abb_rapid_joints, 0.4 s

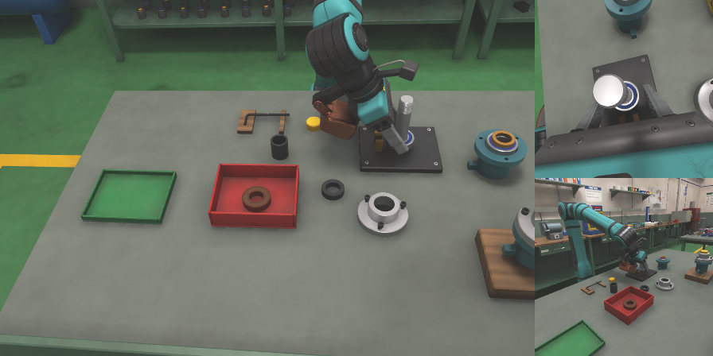R joints -3 -15 124 34 75 79, 475 146 47, -4 55 -84, 100 7 -1, 66. Camera 1178 55 662, -67 -16 -73, -16 98 -7
MoveAbsJ [-3.2,-15.2,123.6,34.4,75.2,79.3], vmax, fine, tool0;
g_MoveTo 66.2;

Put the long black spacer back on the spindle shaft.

MoveAbsJ [-2.0,-16.4,115.5,29.7,83.0,83.9], vmax, fine, tool0;
g_MoveTo 64.7;
